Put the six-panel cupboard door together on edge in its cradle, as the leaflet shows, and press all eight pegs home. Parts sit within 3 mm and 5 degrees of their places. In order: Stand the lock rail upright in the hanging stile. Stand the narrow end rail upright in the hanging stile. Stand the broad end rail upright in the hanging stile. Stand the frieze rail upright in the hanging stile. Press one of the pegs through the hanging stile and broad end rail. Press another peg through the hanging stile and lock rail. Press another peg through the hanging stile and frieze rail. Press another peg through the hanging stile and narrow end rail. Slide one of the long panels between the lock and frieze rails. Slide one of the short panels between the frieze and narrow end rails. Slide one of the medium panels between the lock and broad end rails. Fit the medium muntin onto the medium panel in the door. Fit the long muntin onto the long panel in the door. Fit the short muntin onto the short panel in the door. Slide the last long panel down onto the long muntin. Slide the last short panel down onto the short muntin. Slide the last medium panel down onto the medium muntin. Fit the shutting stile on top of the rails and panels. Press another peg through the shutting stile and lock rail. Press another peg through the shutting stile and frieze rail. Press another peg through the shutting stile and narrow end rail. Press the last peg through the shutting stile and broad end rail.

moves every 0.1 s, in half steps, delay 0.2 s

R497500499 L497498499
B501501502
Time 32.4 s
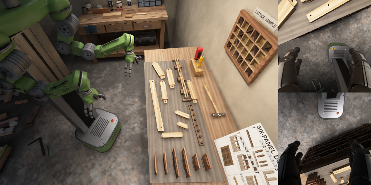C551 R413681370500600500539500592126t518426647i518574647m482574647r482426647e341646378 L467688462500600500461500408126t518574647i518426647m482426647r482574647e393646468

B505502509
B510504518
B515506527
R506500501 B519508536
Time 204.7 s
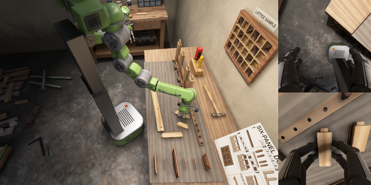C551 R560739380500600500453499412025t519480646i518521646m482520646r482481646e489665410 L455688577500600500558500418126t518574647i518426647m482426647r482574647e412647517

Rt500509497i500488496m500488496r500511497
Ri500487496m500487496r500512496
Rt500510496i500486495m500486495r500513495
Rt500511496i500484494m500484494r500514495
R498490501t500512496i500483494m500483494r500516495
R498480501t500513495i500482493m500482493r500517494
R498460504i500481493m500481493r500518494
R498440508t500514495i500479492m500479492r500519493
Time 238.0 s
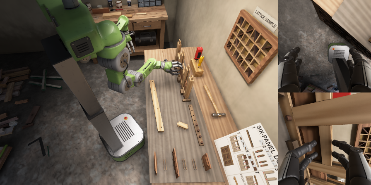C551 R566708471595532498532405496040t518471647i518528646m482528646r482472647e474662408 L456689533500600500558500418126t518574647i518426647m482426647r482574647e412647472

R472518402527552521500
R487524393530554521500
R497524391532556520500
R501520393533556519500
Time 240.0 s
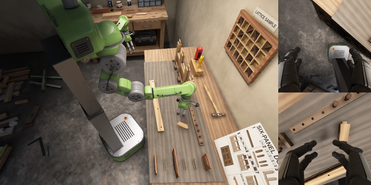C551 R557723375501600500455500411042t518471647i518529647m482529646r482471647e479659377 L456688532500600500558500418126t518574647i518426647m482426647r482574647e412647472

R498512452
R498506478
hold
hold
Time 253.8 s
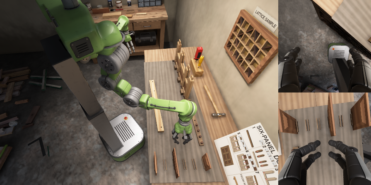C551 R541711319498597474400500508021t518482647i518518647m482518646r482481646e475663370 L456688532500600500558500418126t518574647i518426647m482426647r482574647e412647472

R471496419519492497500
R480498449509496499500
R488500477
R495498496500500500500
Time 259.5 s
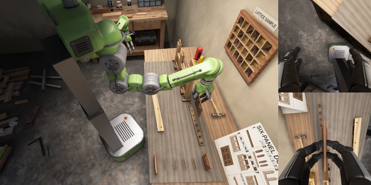C551 R574676371503600498400503503002t518492647i518510647m482509647r482491646e500641376 L456688532500600500558500418126t518574647i518426647m482426647r482574647e412647472

R529460614
R524460613
R517460614
R511460616503498501500
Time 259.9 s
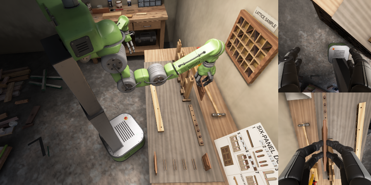C551 R582668396503600498400503503002t518492647i518510647m482509647r482491646e509635386 L456688532500600500558500418126t518574647i518426647m482426647r482574647e412647472

R504460616
R497462615503498501500
R488464616503496501500
R479464617
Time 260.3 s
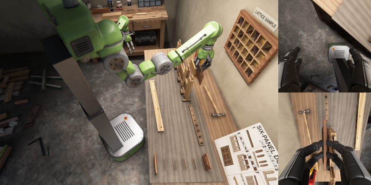C551 R585659425502600499400502502002t518492647i518510647m482509647r482491646e516626398 L456688532500600500558500418126t518574647i518426647m482426647r482574647e412647472

R470466613503496501500
R464470612501496502500
R464482605
R469492593
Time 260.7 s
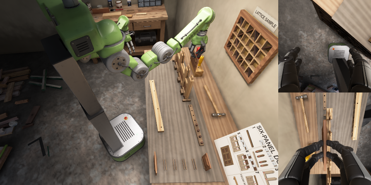C551 R580652451501600499400501499002t518492647i518510647m482509647r482491646e518618412 L456688532500600500558500418126t518574647i518426647m482426647r482574647e412647472

R480502567
R491506539
R497506514
R498500501
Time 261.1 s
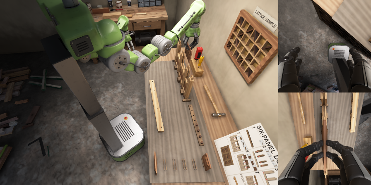C551 R575651470500600499400500499002t518492647i518510647m482509647r482491646e518615424 L455689533500600500558500418126t518574647i518426647m482426647r482574647e412647472

hold
R497498495502498499500
Rt500512494i500482491r500511495
R498498497
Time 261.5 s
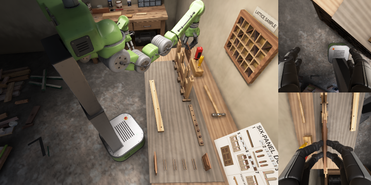C551 R575652471501600499400501499002t518492647i518510647m482509647r482491646e518616426 L456688532500600500558500418126t518574647i518426647m482426647r482574647e412647472

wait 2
R497496495
hold
R497498495
hold
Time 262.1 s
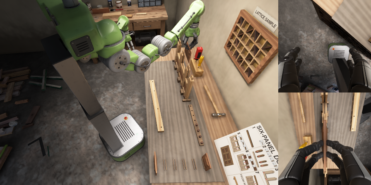C551 R575652471501600500400501498002t518492647i518510647m482509647r482491646e518616425 L456689533500600500558500418126t518574647i518426647m482426647r482574647e412647472

hold
hold
R498504497499500503500
R499510494
R499522494499498503500e504506500
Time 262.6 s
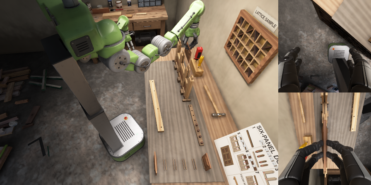C551 R575652471501600500400501498002t518492647i518510647m482509647r482491646e518616425 L456689533500600500558500418126t518574647i518426647m482426647r482574647e412647472

R498530497e502512499
R498534497e499516498
R498536497e498520497
R498542497
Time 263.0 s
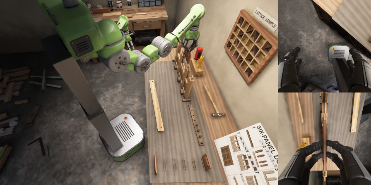C551 R575658470498600499400498497002t518492646i518510647m482509647r482491646e518618425 L456689533500600500558500418126t518574647i518426647m482426647r482574647e412647472

R496552498
R496566498
R498576497
R498566497
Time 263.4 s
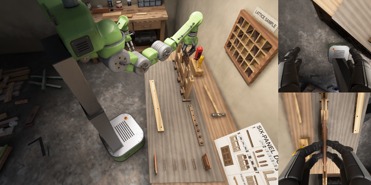C551 R575668470498600499400498497002t518492647i518510647m482509647r482491646e517624424 L455688533500600500558500418126t518574647i518426647m482426647r482574647e412647472

R498546497
R498528497
R498514497t500510495i500486493m500489495r500508496
R496504498t500503499i500495498m500496499r500503499
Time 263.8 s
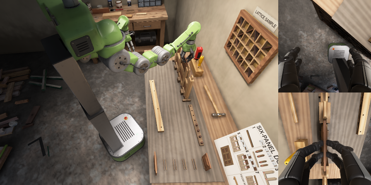C551 R575682470498600499400498497002t518492647i518510647m482509647r482491646e516632423 L456689533500600500558500418126t518574647i518426647m482426647r482574647e412647472

Rt500499500i500501500m500501500r500499500
Rt500499500i500501500r500499500
Rt500498500i500502500m500502500r500498500
Rt500498500i500502500m500502500r500498500
Rt500494500i500505500m500506500r500495500
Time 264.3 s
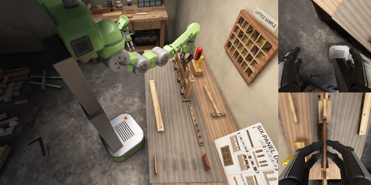C551 R575683470499600499400499497006t518490647i518512647m482511647r482489647e516633423 L456688533500600500558500418126t518574647i518426647m482426647r482574647e412647472

Rt500494500i500506500m500506500r500494500
Rr500496500
Ri500502500
Rr500499500
hold
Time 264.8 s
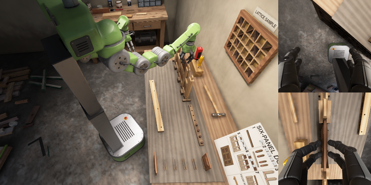C551 R575683470499600499400499497018t518483647i518517647m482517647r482483647e516633423 L456689533500600500558500418126t518574647i518426647m482426647r482574647e412647472

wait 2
R498488497
R499474494
R496460479
R495450458t500499500i500501500m500501500r500499500
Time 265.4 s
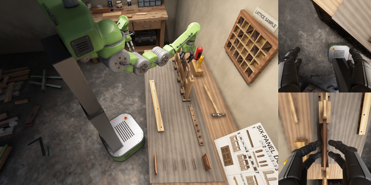C551 R575682470499600499400499497019t518483647i518518647m482518647r482482647e516633423 L456689533500600500558500418126t518574647i518426647m482426647r482574647e412647472

R496452429
R499460401
R500472384
R502482376
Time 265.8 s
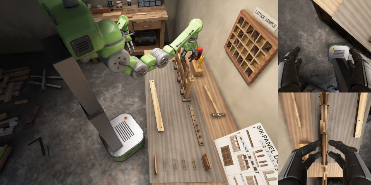C551 R575672459500600500400499497020t518482647i518518647m482518647r482482647e515632418 L455689533500600500558500418126t518574647i518426647m482426647r482574647e412647472

R504494375
R504502375
R504508375
R503514377
